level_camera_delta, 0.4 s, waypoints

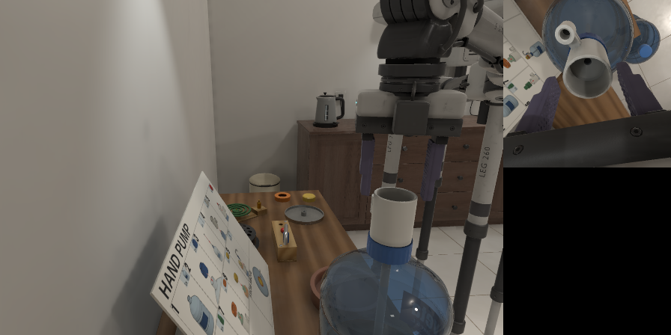R 182 157 392, 0 100 0, 96 0 -28, 62. Base. Camera 504, -1 31 95, 100 2 0

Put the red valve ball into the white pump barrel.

R484484567500500500497 B500500500
